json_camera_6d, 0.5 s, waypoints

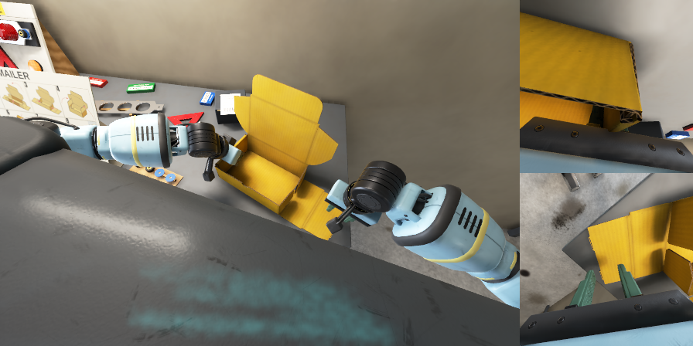R 213 107 574, 1 40 92, -82 -52 23, 41. L -79 -58 719, 30 10 95, -82 -47 31, 9. Base. Head 21 56. Camera 586, 0 -56 -83
{"right": {"position": [0.213, 0.107, 0.574], "rotation": [-0.567, 0.758, -0.323, -0.823, -0.518, 0.232], "gripper": 0.041}, "left": {"position": [-0.079, -0.058, 0.719], "rotation": [-0.481, 0.874, 0.062, -0.822, -0.475, 0.314], "gripper": 0.009}, "base": [0.000, 0.000, 0.000], "head": [0.361, 0.979]}

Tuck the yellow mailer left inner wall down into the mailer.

{"right": {"position": [0.213, 0.105, 0.576], "rotation": [-0.565, 0.759, -0.323, -0.825, -0.516, 0.230], "gripper": 0.041}, "left": {"position": [-0.079, -0.060, 0.723], "rotation": [-0.477, 0.876, 0.072, -0.823, -0.473, 0.314], "gripper": 0.007}, "base": [0.000, 0.000, 0.000], "head": [0.361, 0.979]}
